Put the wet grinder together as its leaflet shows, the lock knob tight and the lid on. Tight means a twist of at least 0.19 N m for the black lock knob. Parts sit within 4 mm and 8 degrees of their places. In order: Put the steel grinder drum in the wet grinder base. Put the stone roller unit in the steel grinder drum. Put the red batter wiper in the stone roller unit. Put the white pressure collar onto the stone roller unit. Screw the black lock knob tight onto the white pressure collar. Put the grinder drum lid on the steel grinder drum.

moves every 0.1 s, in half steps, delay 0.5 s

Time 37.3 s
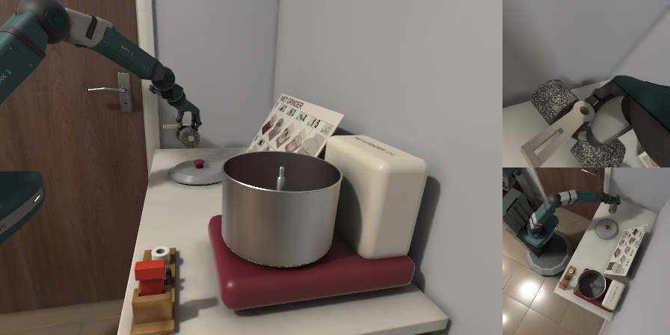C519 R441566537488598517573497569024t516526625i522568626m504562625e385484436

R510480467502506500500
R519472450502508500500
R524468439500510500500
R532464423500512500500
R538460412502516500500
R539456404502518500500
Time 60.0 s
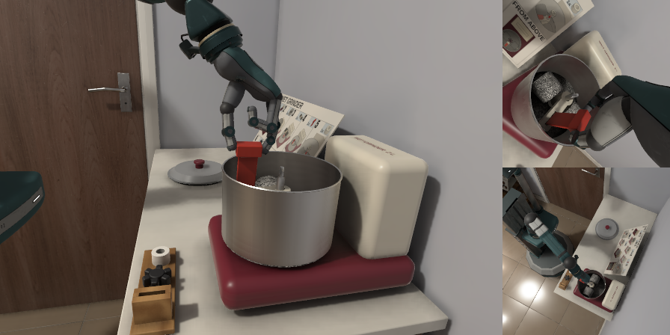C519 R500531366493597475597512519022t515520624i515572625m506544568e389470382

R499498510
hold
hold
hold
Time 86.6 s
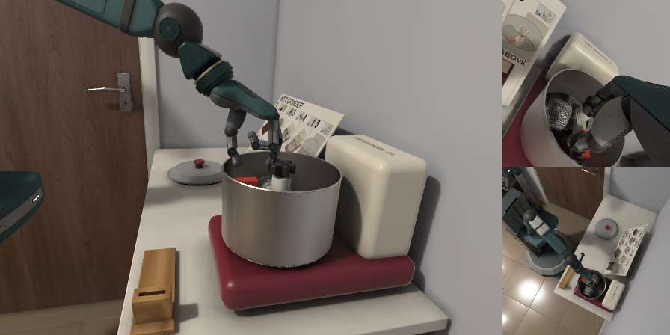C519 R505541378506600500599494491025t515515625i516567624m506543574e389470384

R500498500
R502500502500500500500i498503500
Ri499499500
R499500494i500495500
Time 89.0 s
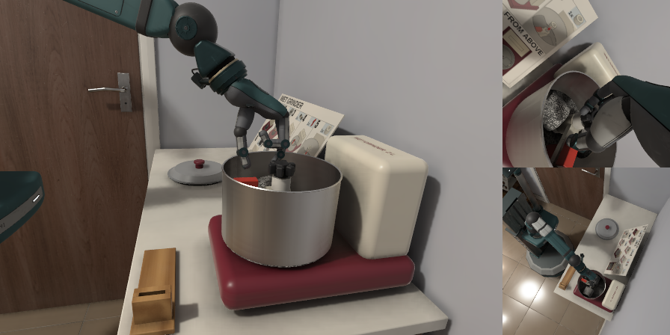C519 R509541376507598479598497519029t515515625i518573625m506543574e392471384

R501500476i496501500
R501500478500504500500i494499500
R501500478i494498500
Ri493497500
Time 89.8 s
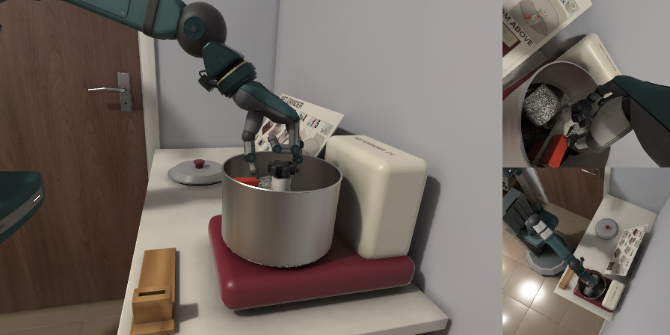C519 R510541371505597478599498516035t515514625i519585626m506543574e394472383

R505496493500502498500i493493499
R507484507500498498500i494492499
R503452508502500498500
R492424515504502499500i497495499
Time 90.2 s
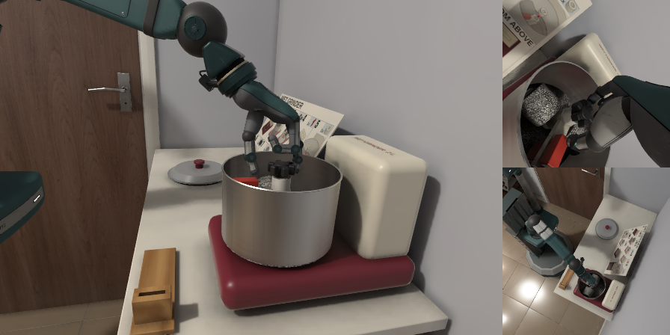C519 R511541371505597478599498516034t515514625i517584626m506543574e394472383

R475442553508502499500i499499500
R460474590514502498500i501502500
R450494608518502498500
R447500612518502498500i502502500
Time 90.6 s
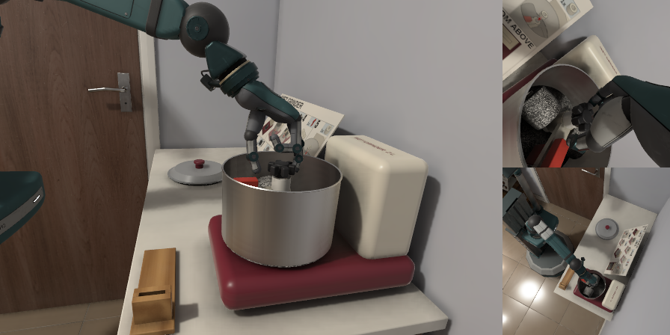C519 R512539372506597479598498518031t515514625i513579625m506543574e394472384

R449510610518500500500
R451518611520500501500
R451528611520500503500
R451538611520500503500
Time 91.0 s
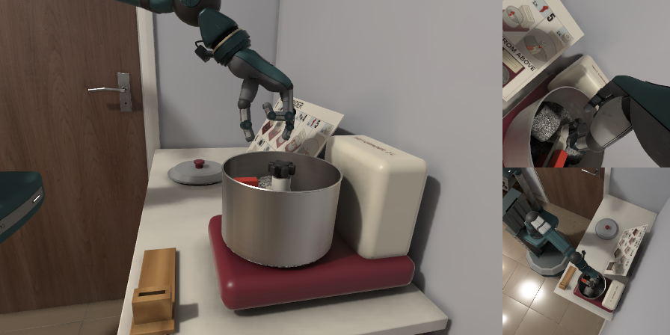C519 R506529386507599486599495516031t515515625i514578625m506543574e384468387

R452546609518498502500
R452550605518498502500
R454552605518498504500
R454554605518496504500
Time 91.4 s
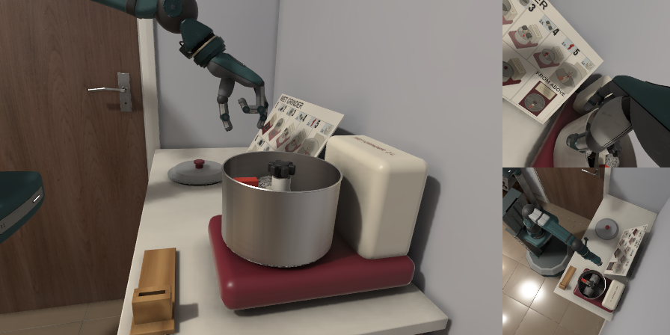C519 R495532410508600500599492515032t515515625i515579625m506543574e376465391

R454554605518496504500
R452554605517496506500
R452556605517496506500
R452554605517496506500
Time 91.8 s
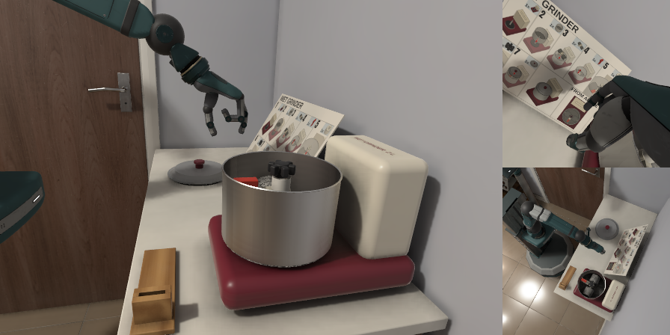C519 R485542432506599513599492515032t515515625i515579625m506543574e374465394

R452554605517496508500
R454554603517498508500
R460548594515498508500
R463540580511498507500
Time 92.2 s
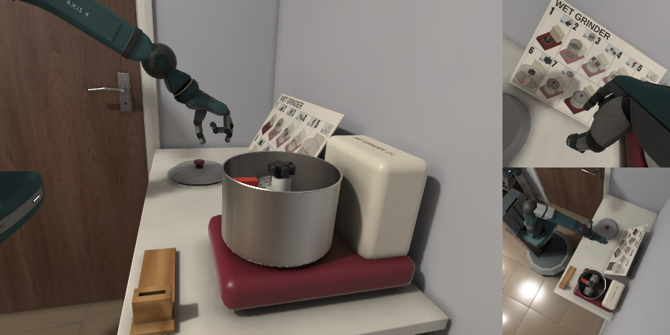C519 R475553454502597525598494516032t515515625i515579625m506543574e376466399

R472530559509498505500
R481520540
R489510521504500502500
hold
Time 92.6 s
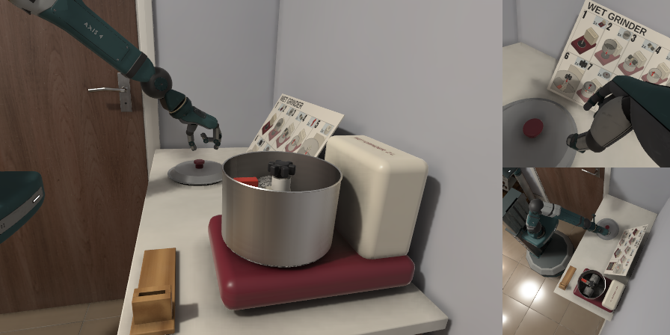C519 R466565476496593537598497518032t515515625i515579625m506543574e381469407

hold
hold
R499516504
R499534506
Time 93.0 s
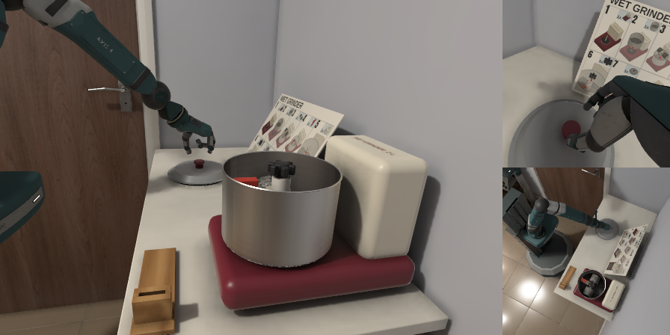C519 R460571487492591541598500519032t515515625i515579625m506543574e383471412

R499540504
R500536502
R500532500
R500524500
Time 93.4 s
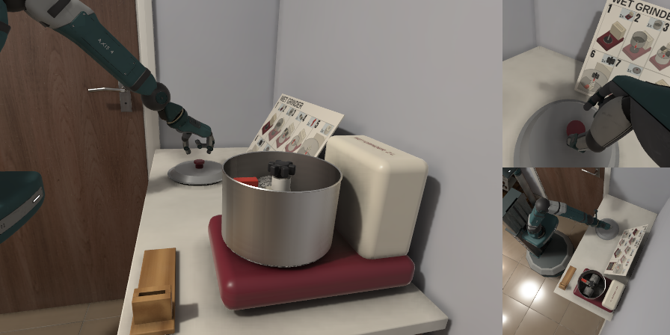C519 R460572488492590542598500518032t515515625i515579625m506543574e384472413

R500514498
hold
hold
hold
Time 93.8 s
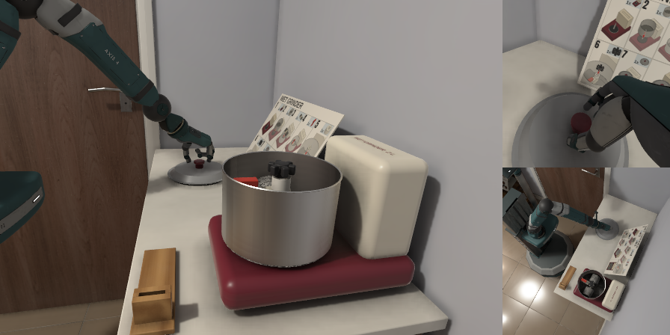C519 R460580489492590542598500519032t515515625i515579625m506543574e387474416

Rt500512500i500488500
hold
Rt500512500i500488500
Rt500511500i500490500
Rt500503499i500496499
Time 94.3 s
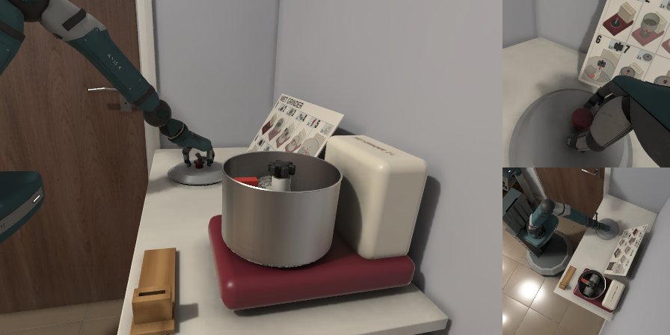C519 R460582489492590542598500519032t515515625i515579625m506543574e388475417

Rt501509497i502491497m500500497
Rt501515495i502485495
Rt501516495m500500497
Rt502517495i502483495m500500497
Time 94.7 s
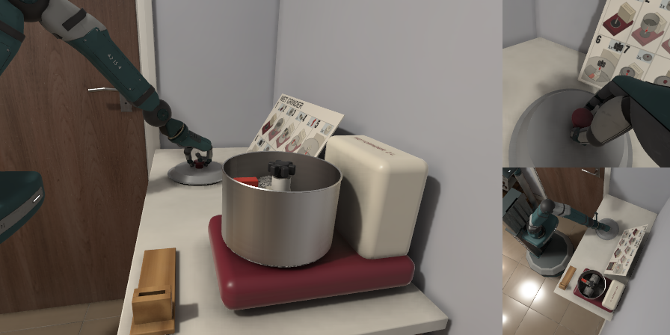C519 R460582489492590542598500519014t515526625i515568626m506543574e388475417

Rm500500497
Rm500500497
Rt502513496i502486496m500500497
Rt501507498i501492498m500500497
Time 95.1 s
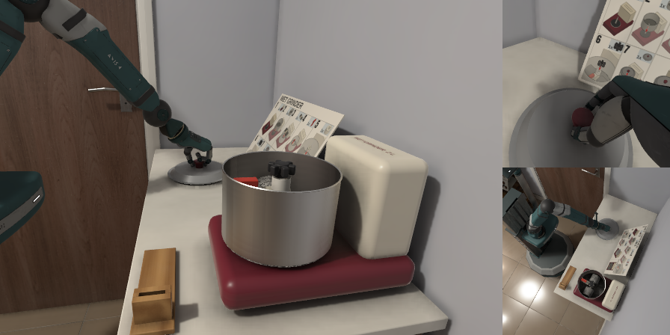C519 R460582489492590542598500519012t515528624i515566625m506543571e388475417

R500490500m500500497
R500474500t501507499m500500497
R501454496m500501498
R504438488500502500500
R512426473500506500500t501510498i501491498m500501499
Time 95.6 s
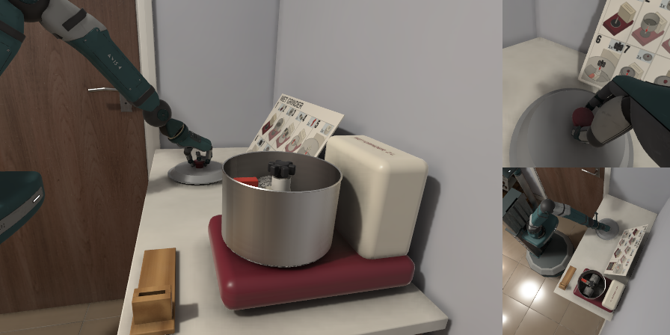C519 R460582489492590542598500519012t515528624i515566625m506544567e388475417

R522422452500510500500t501512497i501489497
R531426433500514500500t502514496i502487496
R535436420500516500500t502516496i502485496
R540442412500518500500t502517495i503483495
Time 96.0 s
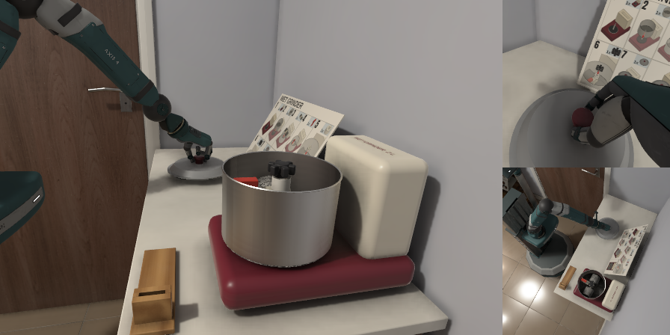C519 R460575488492590542598500518013t515527624i515566625m506544563e384472413

R540444408498520500500t502518495i503482495
R542442407498520500500
R542442407500520500500
R542444407500520500500
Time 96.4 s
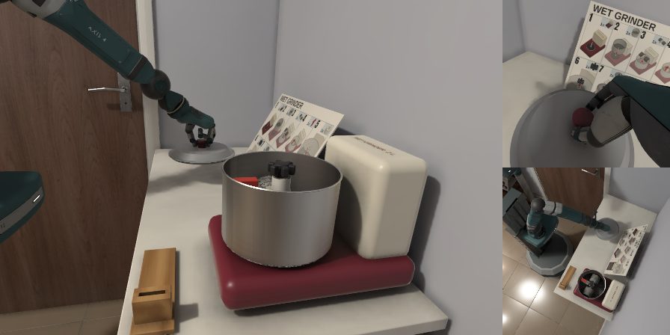C519 R466559477496590543600500510012t515528624i515566625m506545563e377467403

R542444407498520500500
R542444407498520500500
R543446405500522500500
R545452401500522500500
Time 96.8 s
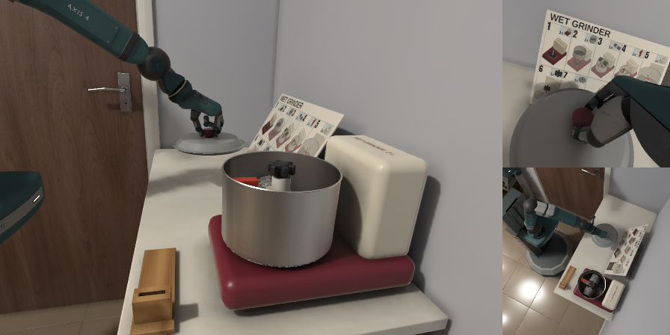C519 R474546458502590543600500495012t515528624i516565625m506545563e371464396

R545458399500522500500
R546466397498522498500
R546474395498522498500
R548484393500522498500
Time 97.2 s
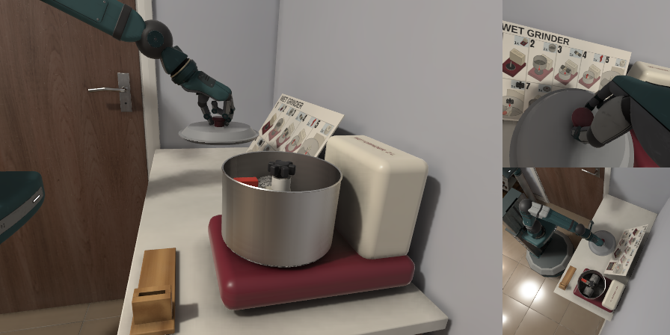C519 R483534439509590542598500480012t515528624i516565625m506545563e369464392

R548492391501522496500
R549496389499522496500
R546500391499520496500
R546502393499520496500
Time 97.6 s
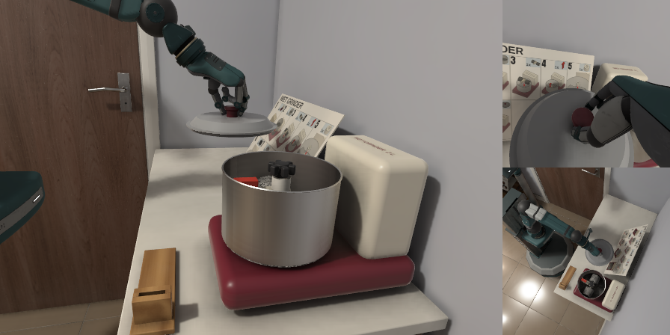C519 R492526418516590540594500465012t515528624i516565625m506545563e370464390

R543502399499518496500
R538506412500516498500
R532512427500512498500
R521518448498508498500
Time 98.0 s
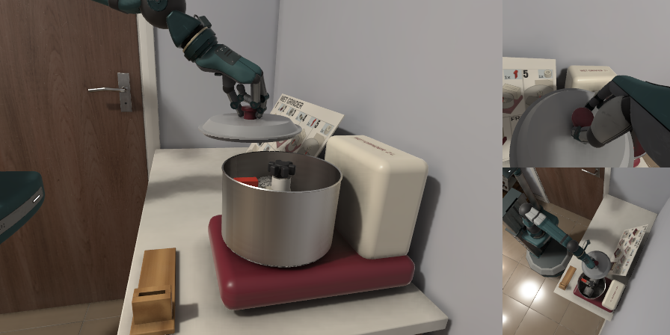C519 R502524396524590538587498450012t515528624i516565625m506545563e377465387

R510522471498504498500
R504520486
Rt504518495
hold
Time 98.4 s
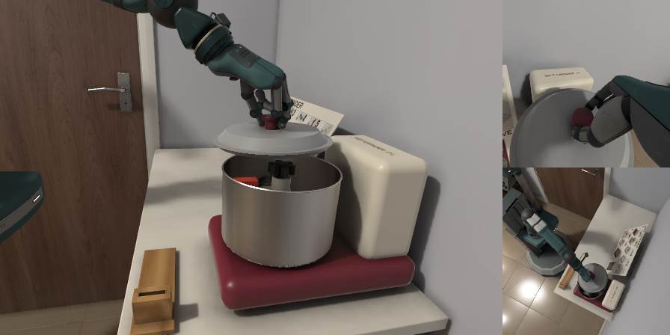C519 R511525377529589534580497440012t515528624i516565625m506545563e384468384

R498498500
hold
R500502500502502500500
R502508500504504501500
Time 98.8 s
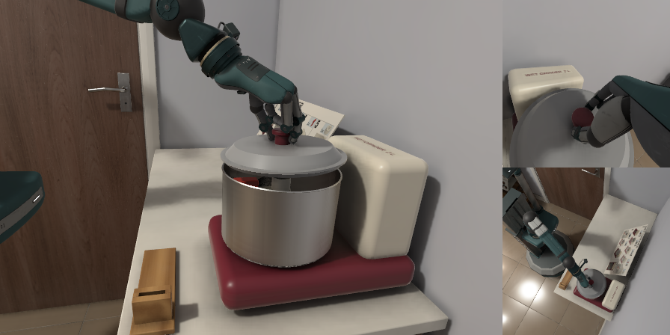C519 R513529371531589533578496438012t515528624i516565625m506545563e386469383

R502514500504504501500
R500512500
R496508501
R490504501
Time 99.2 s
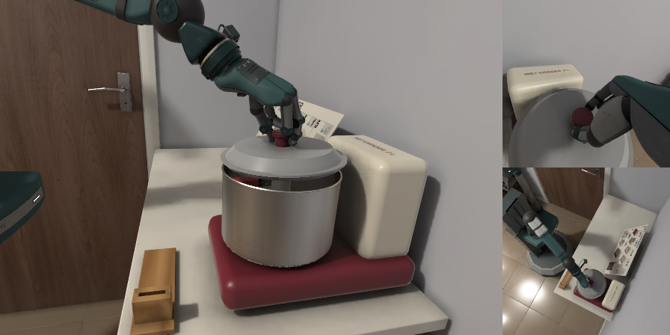C519 R513529371531589533578496438012t516528624i516565625m506545563e386469383

R490502501
R494502501500500502500
R498506502501500506500t501517495i502482494
R502510500501500508500
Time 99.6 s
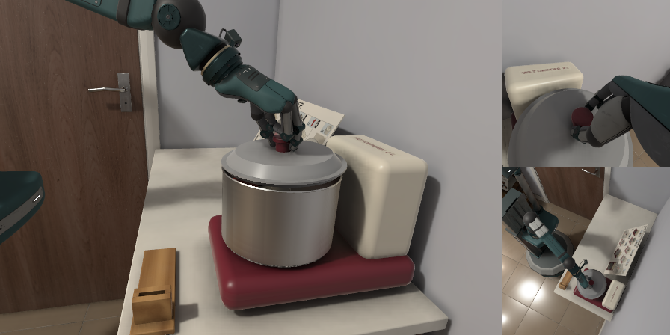C519 R513531371532588534577497436012t516528624i516565625m506545563e387469382

R504508501501500508500
R504504501
hold
R500500500
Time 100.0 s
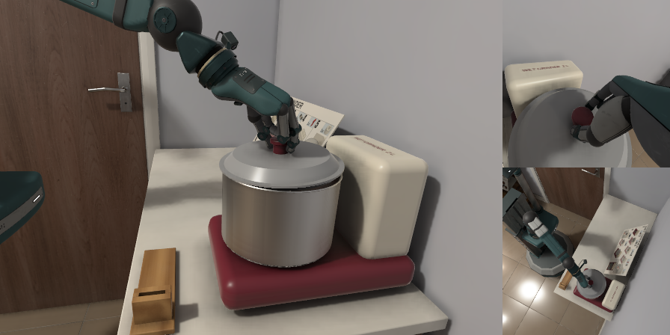C519 R512532371531589534577498436011t517529624i516567625m506545563e387469382

hold
hold
Rt501513497i502486496
Rt500504499i500495499
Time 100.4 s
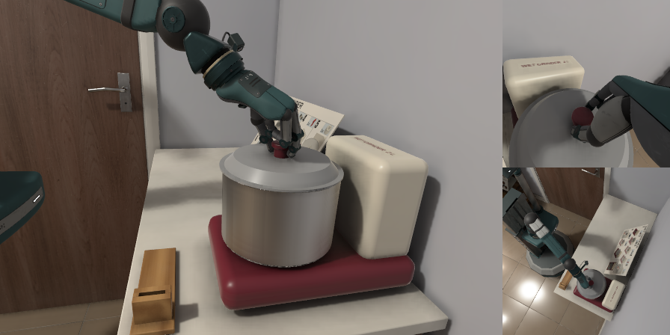C519 R513534371527590535577501436012t516529624i516566625m506545563e389470382

Rt500499500i500501500
Rt500497500i500503500
Rt500496500i500505500
Rt500484500i500516500m500499505
Ri500515500m500499506
Rt500490500i500509500m500500506
Rm500500506
Ri500499500m500500505
R500498500m500500504
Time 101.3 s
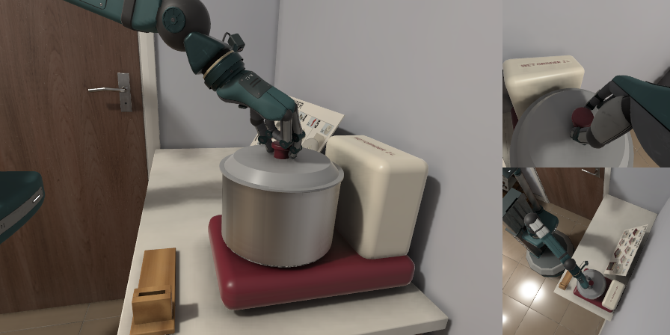C519 R513534371527590535577501436019t516524624i515571625m506545563e389470382

R500486500m500500502
R498470502498498500500
R486454502495494495500
R471444504489490491500
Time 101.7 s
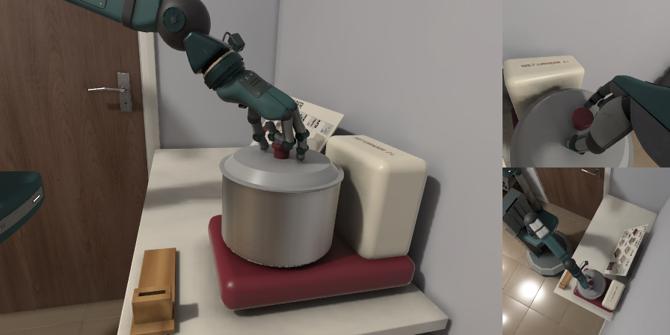C519 R513534371527590535577501436037t516511624i515583625m506544571e389470382

R453444506482486486500
R440448508476482483500
R434448510474480481500
R434450510472482480500
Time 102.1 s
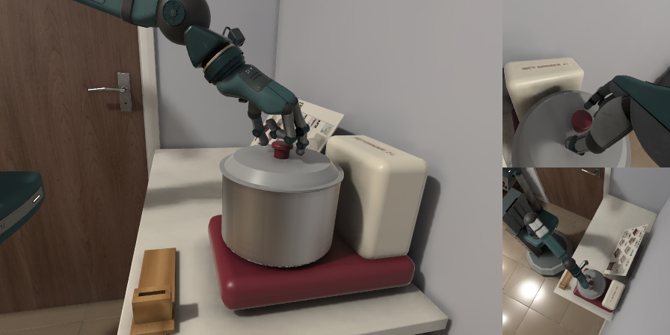C519 R513529372527590534578500437037t516511624i515582625m506544574e386469383

R440456508474484483500
R451462508477486487500
R465472508483490490500
R477482505489494493500
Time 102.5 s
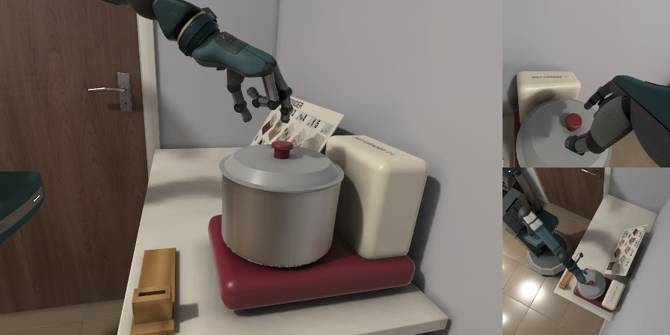C519 R502517373535591525583482448037t516511624i515582625m506544574e369464385

R488490502
hold
hold
hold
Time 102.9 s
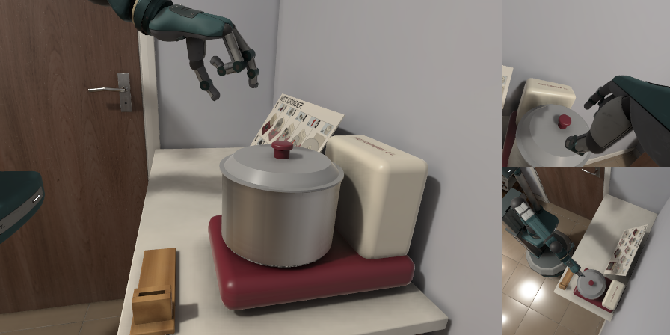C519 R490508374544589512585463462037t516511624i515582625m506544574e354462388

hold
hold
hold
hold
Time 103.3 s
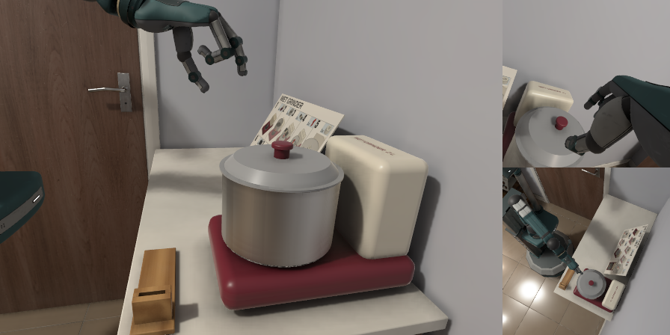C519 R488506374546588510585460465037t516511624i515582625m506544574e352462388

hold
hold
hold
hold
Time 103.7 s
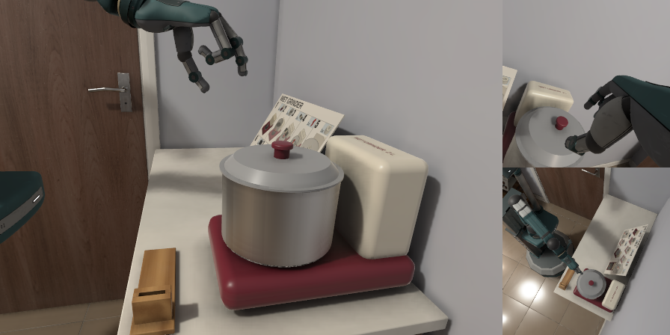C519 R488506374546588510585460465037t516511624i515582625m506544574e352462388

hold
hold
hold
hold
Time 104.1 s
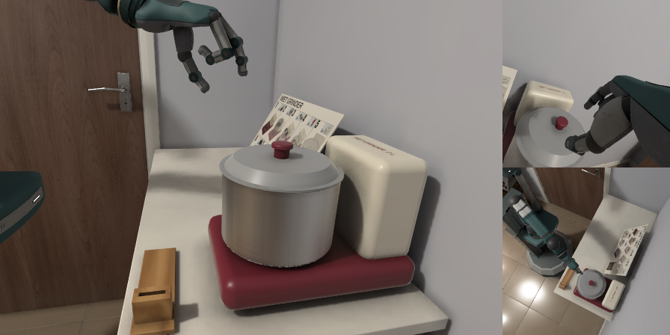C519 R488506374546588510585460465037t516511624i515582625m506544574e352462388

done
